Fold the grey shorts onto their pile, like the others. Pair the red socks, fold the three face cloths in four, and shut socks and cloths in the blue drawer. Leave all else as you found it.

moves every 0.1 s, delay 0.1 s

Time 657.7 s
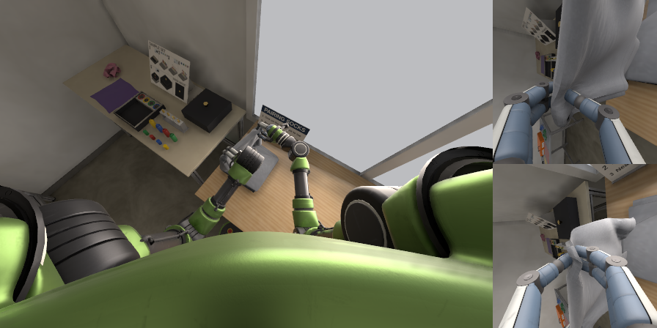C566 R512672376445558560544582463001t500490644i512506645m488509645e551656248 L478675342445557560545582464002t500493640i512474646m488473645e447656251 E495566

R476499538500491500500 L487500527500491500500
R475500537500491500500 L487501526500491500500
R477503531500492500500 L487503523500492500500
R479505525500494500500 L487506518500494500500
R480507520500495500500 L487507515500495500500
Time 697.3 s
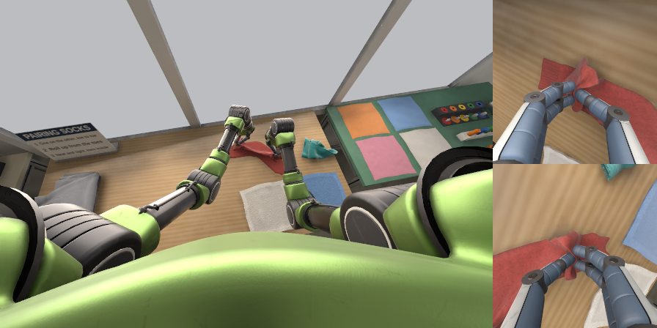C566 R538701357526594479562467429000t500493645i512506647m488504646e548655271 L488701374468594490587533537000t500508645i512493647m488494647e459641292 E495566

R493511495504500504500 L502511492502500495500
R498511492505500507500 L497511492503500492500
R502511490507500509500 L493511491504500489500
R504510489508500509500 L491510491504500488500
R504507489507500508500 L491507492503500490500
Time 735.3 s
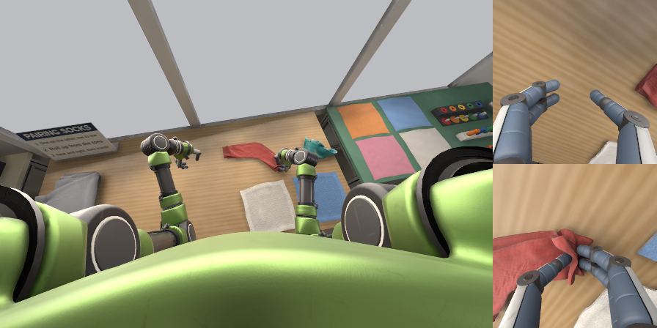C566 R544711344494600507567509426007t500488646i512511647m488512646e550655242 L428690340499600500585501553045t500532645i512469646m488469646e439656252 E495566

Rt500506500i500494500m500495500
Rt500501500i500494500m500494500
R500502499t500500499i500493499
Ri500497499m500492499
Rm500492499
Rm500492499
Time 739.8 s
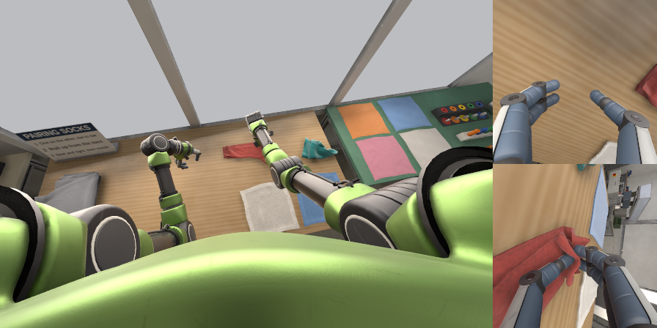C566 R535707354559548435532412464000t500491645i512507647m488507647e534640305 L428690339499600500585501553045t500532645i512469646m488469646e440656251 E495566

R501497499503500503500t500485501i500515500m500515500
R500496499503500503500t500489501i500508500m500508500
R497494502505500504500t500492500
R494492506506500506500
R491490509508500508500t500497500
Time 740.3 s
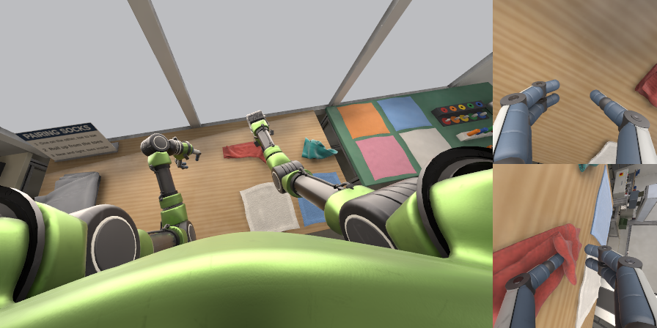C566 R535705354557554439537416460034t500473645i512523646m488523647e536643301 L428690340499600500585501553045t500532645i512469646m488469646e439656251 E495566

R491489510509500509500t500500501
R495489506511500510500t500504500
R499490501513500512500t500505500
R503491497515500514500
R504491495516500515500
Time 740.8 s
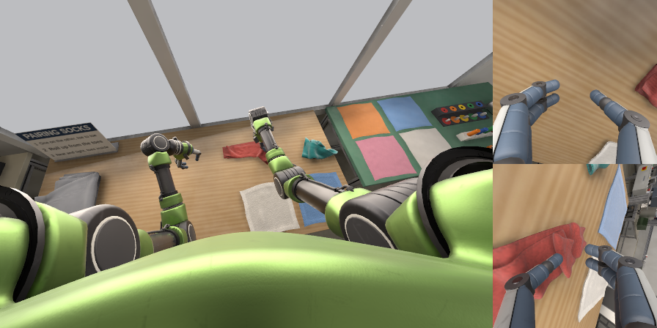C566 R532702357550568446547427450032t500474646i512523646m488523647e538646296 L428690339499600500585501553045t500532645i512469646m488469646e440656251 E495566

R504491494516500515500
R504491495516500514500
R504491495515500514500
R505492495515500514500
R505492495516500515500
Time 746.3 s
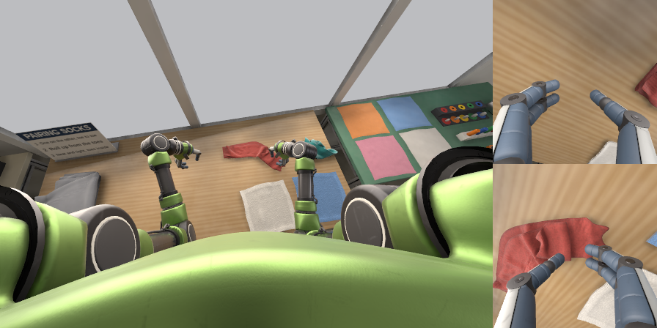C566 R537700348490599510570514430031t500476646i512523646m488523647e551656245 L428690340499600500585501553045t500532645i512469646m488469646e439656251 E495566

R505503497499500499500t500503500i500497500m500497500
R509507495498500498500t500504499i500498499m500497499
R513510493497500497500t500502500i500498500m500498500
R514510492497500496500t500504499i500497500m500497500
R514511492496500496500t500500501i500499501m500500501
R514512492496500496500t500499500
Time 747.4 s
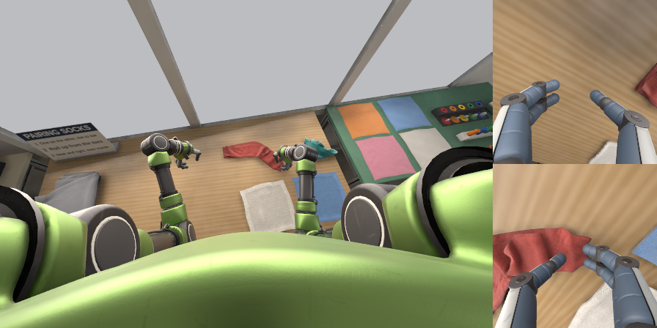C566 R544709345497600503571504430025t500478645i512520647m488521647e550656245 L428690340499600500585501553045t500532645i512469646m488469646e439656251 E495566

hold
R500500499
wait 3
R500500499
R500501499
R500502499
R500503500
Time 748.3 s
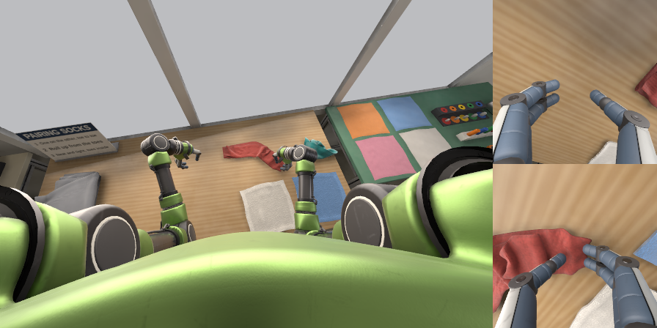C566 R544710345498600503571504430025t500478645i512520647m488521647e550656245 L428690340499600500585501553045t500532645i512469646m488469646e439656251 E495566

R500503500
R500503500
R500502499
R500502499
hold
hold
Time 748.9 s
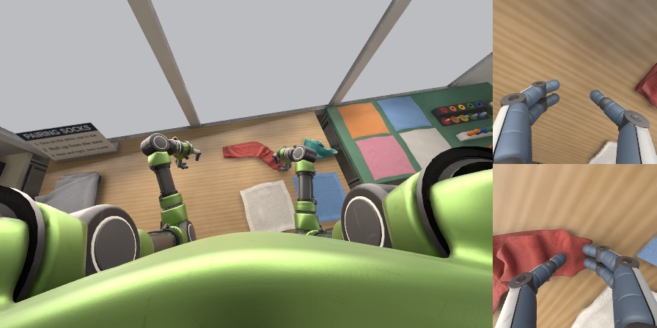C566 R544711345498600503571503430025t500478645i512520647m488521647e550656245 L428690340499600500585501553045t500532645i512469646m488469646e439656251 E495566

hold
hold
Rm500500499
hold
Ri500501500
hold
R500501499i500501500m500500501
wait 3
R500501500t500505500i500496500m500496500
R499501501
R498501502t500505500i500496500m500496500
R497501502t500505500i500496500m500496500
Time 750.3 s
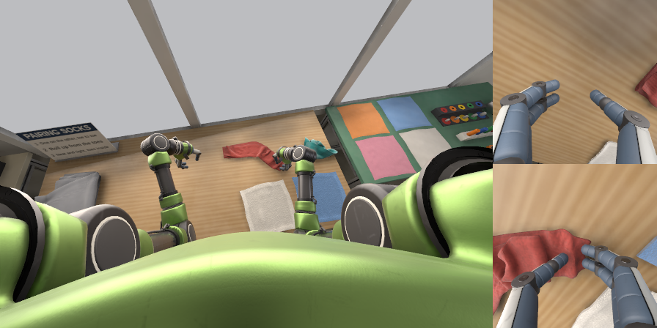C566 R544711345498600503571504430017t500483645i512517646m488517646e550656246 L428690340499600500585501553045t500532645i512469646m488469646e439656251 E495566

R496501502t500505500i500496500m500496500
R496502502t500505500i500496500m500496500
R496502502t500505500i500496500m500496500
R497502502t500505500i500496500m500496500
R497501501t500504500i500496500m500496500
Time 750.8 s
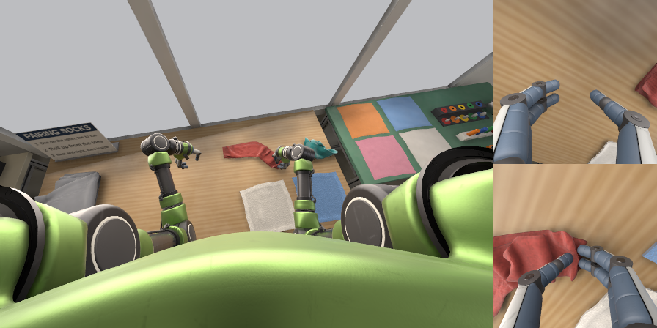C566 R543711347498600503571504430004t500491645i512511646m488511646e551656247 L428690340499600500585501553045t500532645i512469646m488469646e439656251 E495566

Rt500504500i500496500m500496500
R499502499t500504500i500496500m500496500
R500502499t500504500i500496500m500496500
Rt500503500i500495500m500496500
Rt500499500i500495500m500495500
Ri500494500m500494500
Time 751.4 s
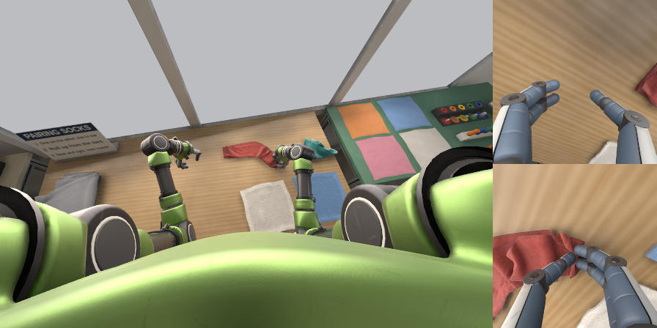C566 R542711347498600503571504430000t500493646i512507647m488507647e551656247 L428690340499600500585501553045t500532645i512469646m488469646e439656252 E495566

Rt500500499i500493499m500494499
Rt500503499i500498499m500498499
Rt500510496i500494497m500494497
R500500500t500516493i500490495m500490495
R499499500498500498500t500518491i500486493m500487494
R497498500495500496500
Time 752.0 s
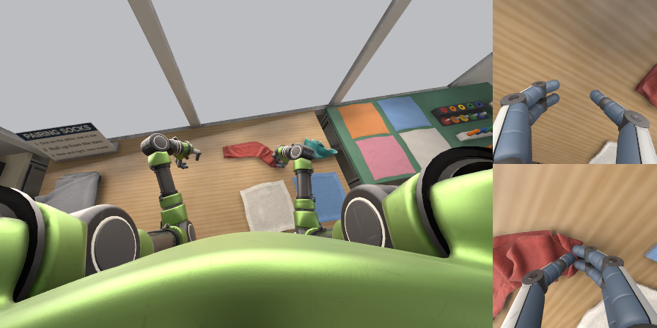C566 R542711347498600503571503430000t500493646i512505647m488505647e551656247 L428690340499600500585501553045t500532645i512469646m488469646e439656251 E495566

R496496501493500494500
R495494502493500493500
R494492504492500492500
R493491506491500491500
R492490508490500490500
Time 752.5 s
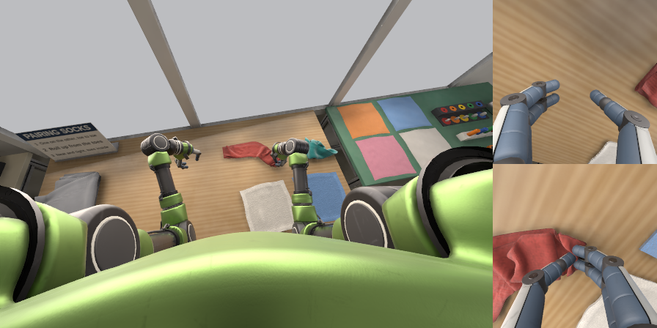C566 R541709348506600493571491430000t500493646i512505647m488504647e551656252 L428690340499600500585501553045t500532645i512469646m488469646e439656251 E495566

R491491508489500489500
R491491508489500489500
R491491508489500489500m500488494
R492491508489500489500
R492492507490500489500
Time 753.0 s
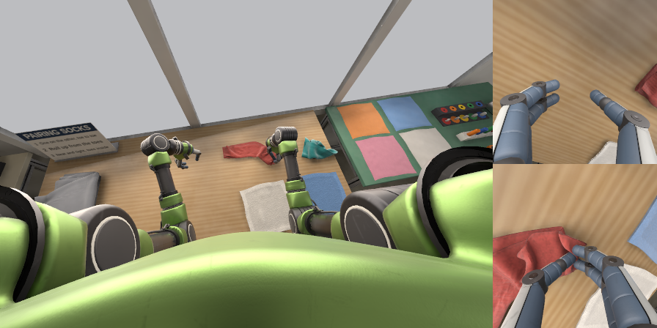C566 R537706351521595479568470433000t500493646i512505647m488504647e550656265 L428690340499600500585501553045t500532645i512469646m488469646e439656251 E495566

R494494505493500492500
hold
hold
R500499499
hold
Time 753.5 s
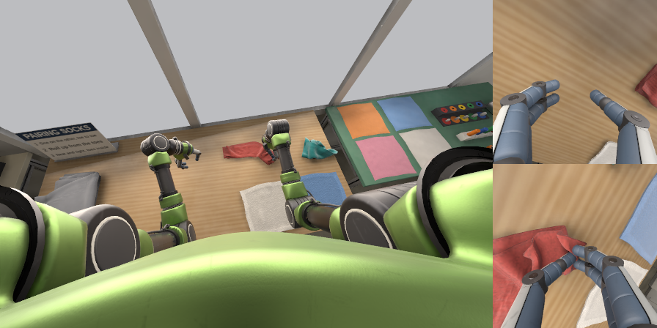C566 R536704353529591471565459436000t500493646i512505647m488504647e548654273 L428690340499600500585501553045t500532645i512469646m488469646e439656251 E495566

hold
R498501502498500498500
R495502505496500496500
R492503507494500494500
R491503508494500494500
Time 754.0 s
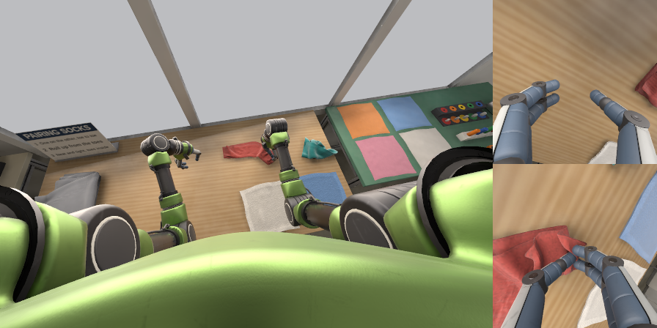C566 R535704354531590469564456437000t500493646i512505647m488504647e547654275 L428690340499600500585501553045t500532645i512469646m488469646e439656251 E495566

R491504508494500494500
R492504508494500494500
R492503508493500494500
R492503508494500494500
hold
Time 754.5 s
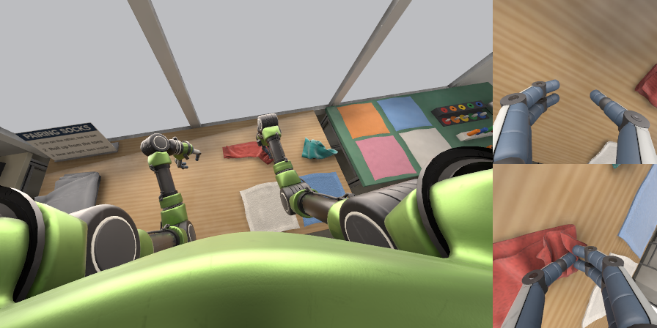C566 R532706357539583461559444442000t500493646i512505647m488504647e543651284 L428690340499600500585501553045t500532645i512469646m488469646e439656251 E495566

R497501502498500497500
hold
R500499499
hold
hold
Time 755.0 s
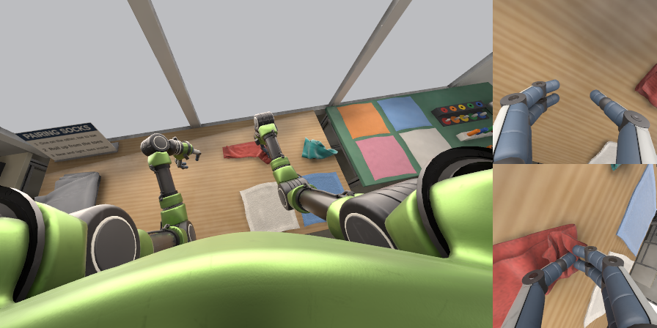C566 R530706358542581458557441443000t500493646i512505647m488504647e541649288 L428690340499600500585501553045t500532645i512469646m488469646e439656251 E495566

R500499500505500505500t500514493i500489495m500490495
R500499500510500510500t500504496i500499497m500500497
R500498500514500514500t500491499i500510499m500511499
R500498500515500516500t500487500i500514500m500514500
R500498500515500516500t500486502i500514501m500514502
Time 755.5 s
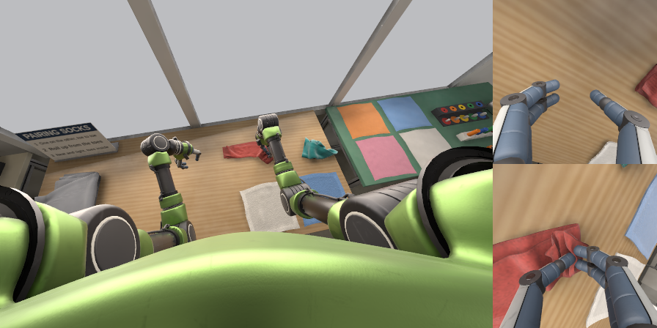C566 R530706359533588467563453438003t500489644i512509646m488509645e544651283 L428690340499600500585501553045t500532645i512469646m488469646e440656251 E495566

R500498500515500516500t500493501i500507501m500508501
R499498500515500515500m500503500
R500498500516500515500
R500499500516500515500
R500499500515500516500
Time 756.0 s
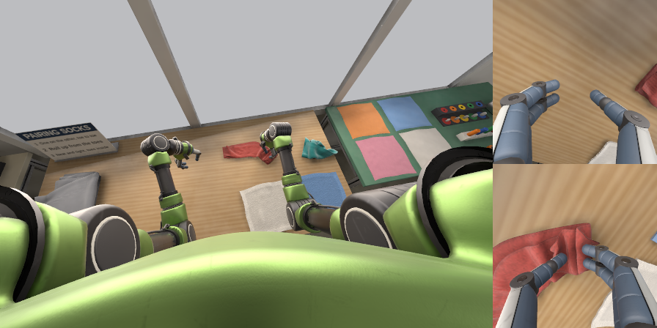C566 R529706360513598487570482431023t500480645i512519647m488519646e548655271 L428690340499600500585501553045t500532645i512469646m488469646e439656251 E495566

R500499500515500516500
R499499500514500515500
R500499499511501511500
hold
hold
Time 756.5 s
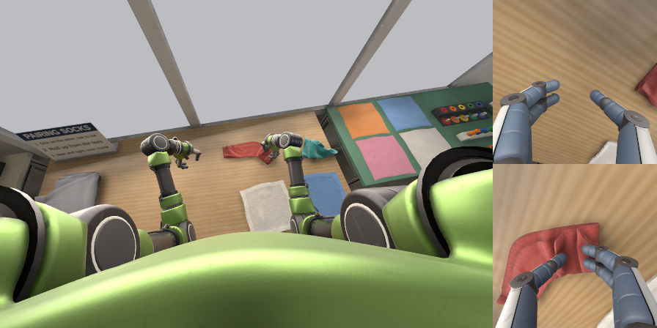C566 R528706361492599507570510430023t500480645i512519647m488519646e551656258 L428690340499600500585501553045t500532645i512469646m488469646e439656251 E495566

hold
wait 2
R498500501501500501500
R495501504503500502500
R493502505504499503500
R492502506505499504500
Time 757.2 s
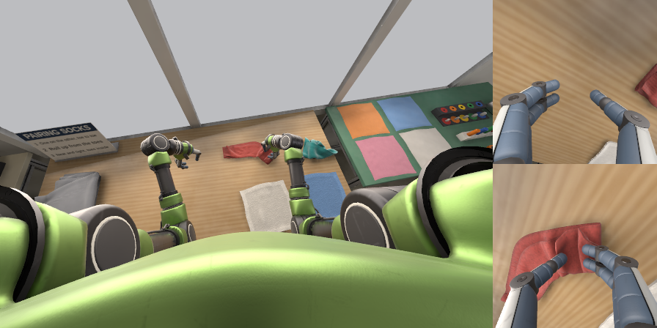C566 R528706361491599509570513430023t500480645i512519647m488519646e551656258 L428690340499600500585501553045t500532645i512469646m488469646e439656251 E495566

R492501507
R491500508503500503500
R491499509503500503500
R490499509
R490499509503500502500
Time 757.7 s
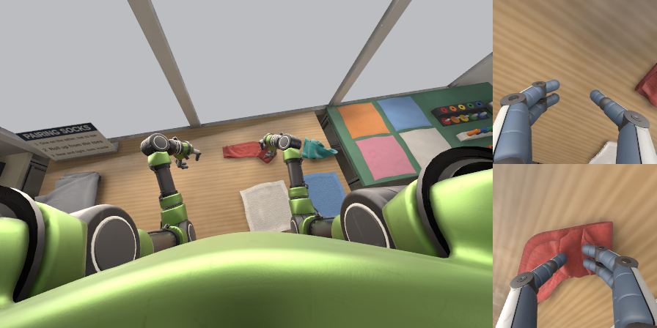C566 R524706364487598513570519431023t500480645i512519647m488519646e551656259 L428690340499600500585501553045t500532645i512469646m488469646e439656251 E495566

R490499509502500502500
R490499509502500503500
R491499509502500503500
R493500506
hold
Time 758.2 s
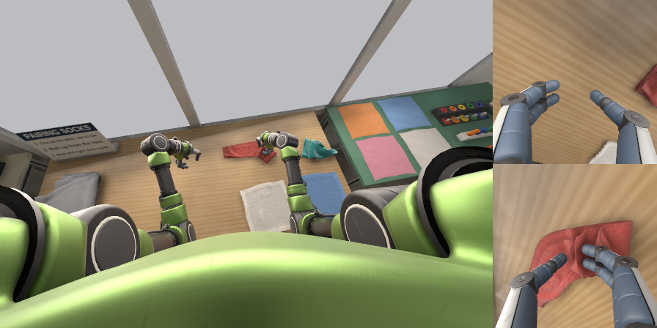C566 R520706369484597516569523432023t500480645i512519647m488519646e551656261 L428690340499600500585501553045t500532645i512469646m488469646e439656251 E495566

R499499501501500500500
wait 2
R500499499
hold
R501497498t500496500i500504500m500504501
R502491496499500500500
R505487494499500499500m500503500
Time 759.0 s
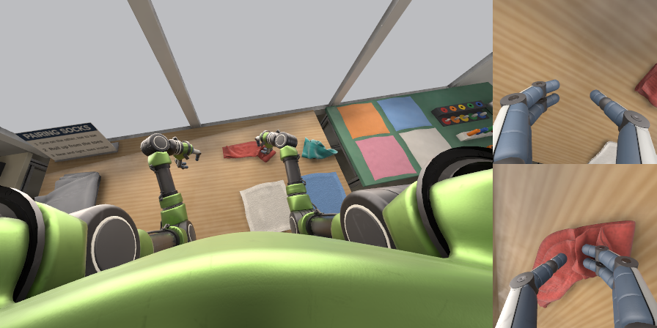C566 R519706369483597517569524432024t500479645i512520647m488520646e550656262 L428690340499600500585501553045t500532645i512469646m488469646e439656251 E495566

R508486491
R511489488499500499500
R513493487499500499500
R514496486
R514498486499500499500
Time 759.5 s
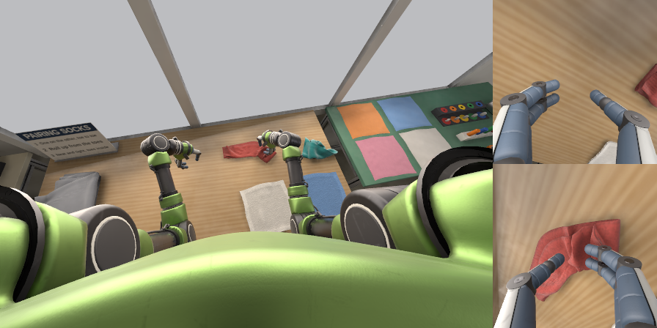C566 R522702366484597516569523432030t500476645i512523647m488523646e551656259 L428690340499600500585501553045t500532645i512469646m488469646e439656251 E495566

R514500485
R514502486
R513503486
R513505486
R511505488
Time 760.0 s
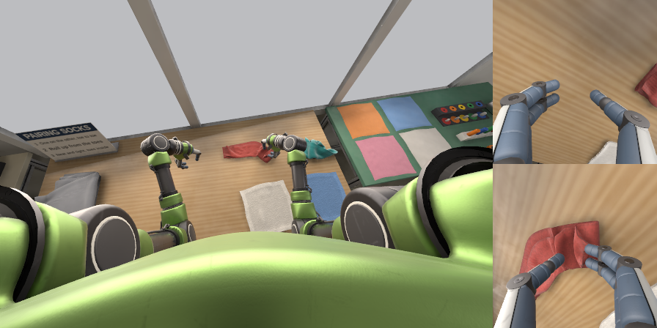C566 R528702360485598515569521431030t500476645i512523647m488523646e551656253 L428690340499600500585501553045t500532645i512469646m488469646e439656251 E495566

hold
hold
hold
hold
hold
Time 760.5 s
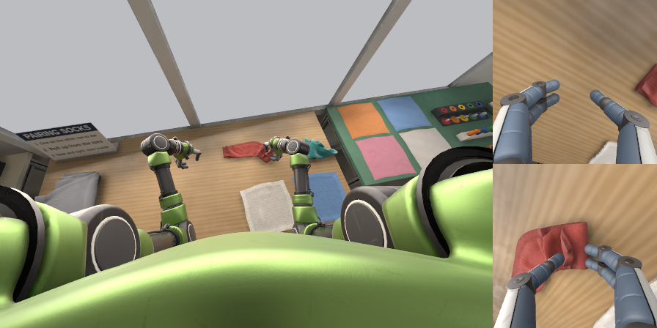C566 R531703358485598515569521431030t500476645i512523647m488523646e551656251 L428690340499600500585501553045t500532645i512469646m488469646e439656251 E495566

hold
hold
hold
hold
hold
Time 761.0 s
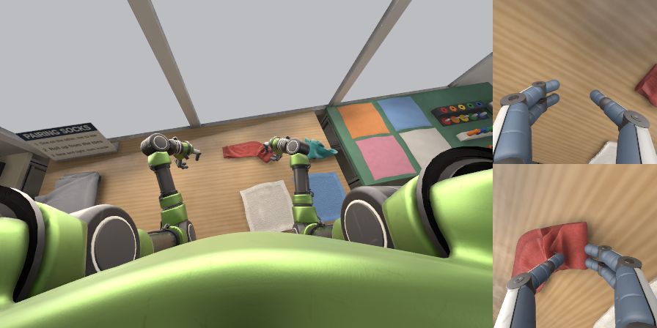C566 R531703358485598515569521431030t500476645i512523647m488523646e551656251 L428690340499600500585501553045t500532645i512469646m488469646e439656251 E495566

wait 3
R501506499499500499500
R501511498498500498500
R502516498498501498500
R502517498498501498500
hold
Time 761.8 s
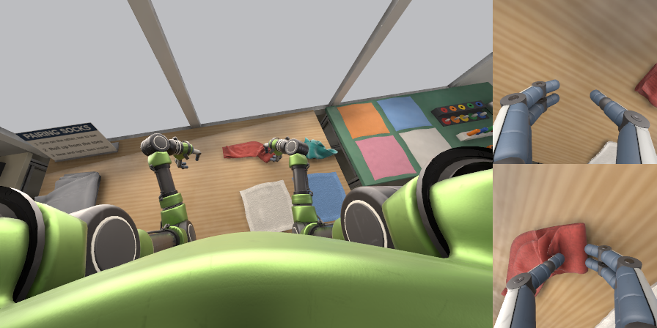C566 R531707358487598513570519431030t500476645i512523647m488523646e551656252 L428690340499600500585501553045t500532645i512469646m488469646e439656251 E495566

R501506499499500499500
R500502499
hold
hold
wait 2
R500500499
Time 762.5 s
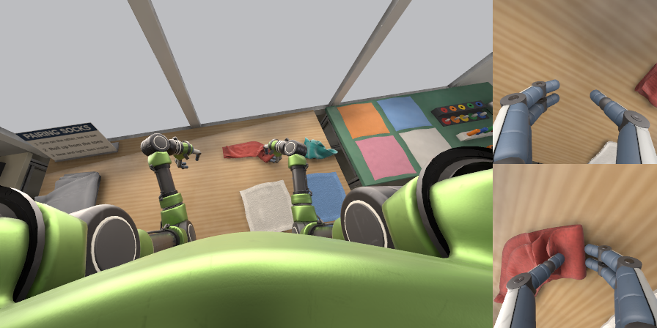C566 R531710358488599512570517430030t500476645i512523647m488523646e551656252 L428690340499600500585501553045t500532645i512469646m488469646e439656251 E495566

hold
hold
R500501500
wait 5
R498498501495500494500t500505500i500494500m500496500
R496497502489500488500
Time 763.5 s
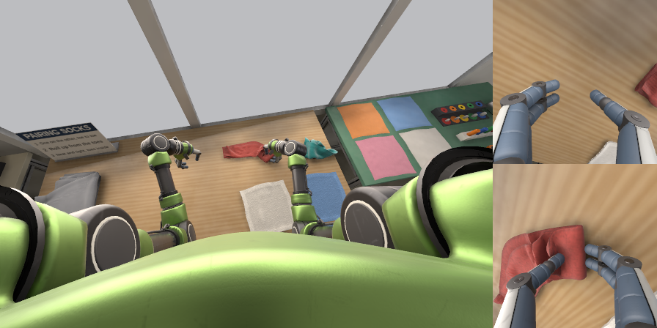C566 R531710358488599512570517430030t500476645i512523647m488523646e551656252 L428690340499600500585501553045t500532645i512469646m488469646e439656251 E495566

R495495504485500483500t500505500i500494500m500496500
R495496504482500482500t500505500i500494500m500495500
R495496504482500481500t500505500i500494500
R496496504482500481500t500505500i500494499m500495500
R496496503482500481500t500505500i500494499m500495500
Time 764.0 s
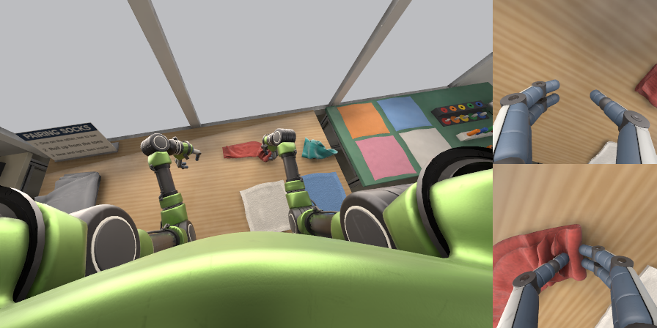C566 R530708359513598488570482431013t500484645i512513647m488516646e549655268 L428690340499600500585501553045t500532645i512469646m488469646e439656251 E495566

R496497503482500482500t500505500i500494500m500495500
R496498503487500487500t500505500i500495500m500495500
Rt500505500i500495500m500495500
R498500501497500497500t500505500i500494499m500495500
Rt500506500i500493499m500494500
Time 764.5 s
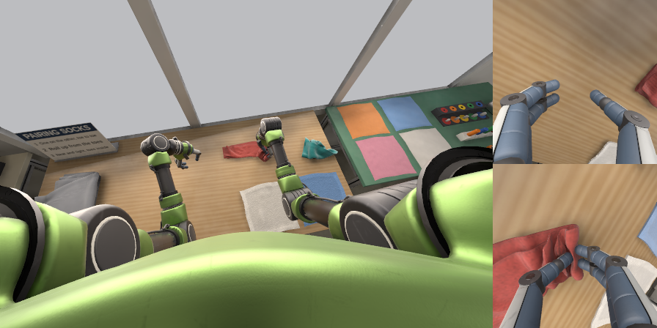C566 R529708360529592472565460435004t500489646i512509648m488511647e545653279 L428690340499600500585501553045t500532645i512469646m488469646e440656251 E495566

R499500500t500502499i500492499m500494499
Ri500496499m500492499
Rm500492499
Ri500497498m500492499
Rt500506498i500492497m500496497
